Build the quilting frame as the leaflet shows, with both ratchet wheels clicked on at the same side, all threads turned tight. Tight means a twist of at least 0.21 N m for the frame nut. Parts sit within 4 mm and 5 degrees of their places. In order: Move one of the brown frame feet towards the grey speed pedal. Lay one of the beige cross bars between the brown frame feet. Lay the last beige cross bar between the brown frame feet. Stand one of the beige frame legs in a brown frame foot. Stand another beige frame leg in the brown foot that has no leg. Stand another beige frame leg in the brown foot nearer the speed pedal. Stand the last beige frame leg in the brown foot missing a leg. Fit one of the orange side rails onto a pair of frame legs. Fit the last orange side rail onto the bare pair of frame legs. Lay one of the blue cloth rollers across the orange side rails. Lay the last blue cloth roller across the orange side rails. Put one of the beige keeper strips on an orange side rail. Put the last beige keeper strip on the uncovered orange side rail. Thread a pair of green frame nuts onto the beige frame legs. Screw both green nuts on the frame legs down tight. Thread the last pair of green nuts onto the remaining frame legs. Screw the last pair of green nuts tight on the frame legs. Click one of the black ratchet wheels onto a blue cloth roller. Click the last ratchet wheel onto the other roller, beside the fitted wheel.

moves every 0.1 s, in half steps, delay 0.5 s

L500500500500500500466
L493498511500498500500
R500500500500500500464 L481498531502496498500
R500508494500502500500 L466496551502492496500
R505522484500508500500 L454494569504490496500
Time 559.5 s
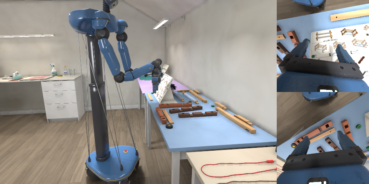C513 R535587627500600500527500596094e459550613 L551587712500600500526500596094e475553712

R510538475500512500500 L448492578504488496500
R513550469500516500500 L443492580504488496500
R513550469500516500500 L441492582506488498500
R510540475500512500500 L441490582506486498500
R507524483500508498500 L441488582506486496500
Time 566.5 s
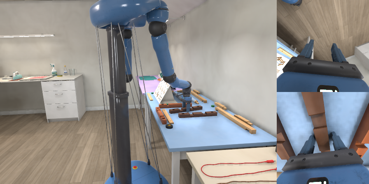C513 R604634632499600500472500596058e556547575 L436576713490598519416482550060e473554638

hold
R500500500500500500460
R500498500500500500461
hold
hold
hold
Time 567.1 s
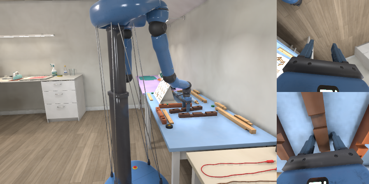C513 R604635632500600500472500596053e556546575 L436576713490598519416482550060e473554638

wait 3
R500484500
R500466500
R500444500
R501430494
R511440464500502500500
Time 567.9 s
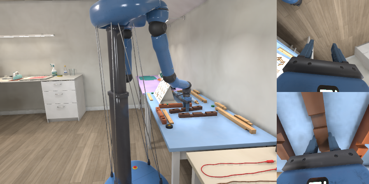C513 R604634632500600500472500596036e556546576 L436576713490598519416482550060e473554638

R521460431500504500500
R528480411500504500500
R529490403500504500500
R527498399500504500500
R527502399499504498500
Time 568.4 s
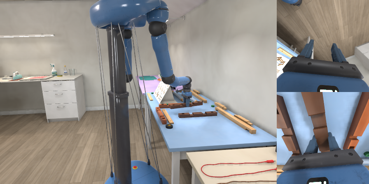C513 R605621631500600501472499596036e553548572 L436576713490598519416482550060e473554638

R524504399497504500500
R522506400498504501500
R522508400500504500500
R523510397499504498500
R521510399497506500500
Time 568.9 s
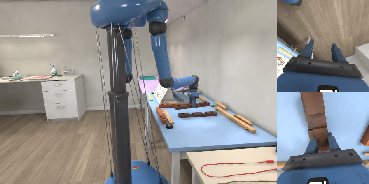C513 R612618605499600501476499597036e548552559 L436576713490598519416482550060e473554638

R518512398
R518514398497504500500
R517514399499504498500
R517510399499504498500
R515510398497506500500
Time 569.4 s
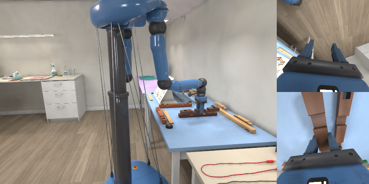C513 R618620577499600501480499598036e543554552 L436576713490598519416482550060e473554638

R514510396
R514510396499504498500
R514508396499504498500
R513506398497504500500
R513504398497506500500
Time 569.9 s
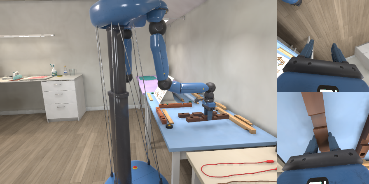C513 R623623549499600501484499599036e543554548 L436576713490598519416482550060e473554638

R511500399
R510494404500504500500
R510490414500504500500
R508502444
R504516472499502498500
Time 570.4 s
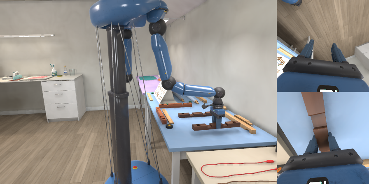C513 R626626520500600500488500599036e549553543 L436576713490598519416482550060e473554638

R501526492
R500528500
R500518503
R500506500
R500500500
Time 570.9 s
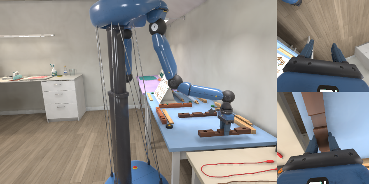C513 R628627499500600500491500600036e558550534 L436576713490598520416482550060e473554638

hold
hold
R500498500
R500500500
R500504500
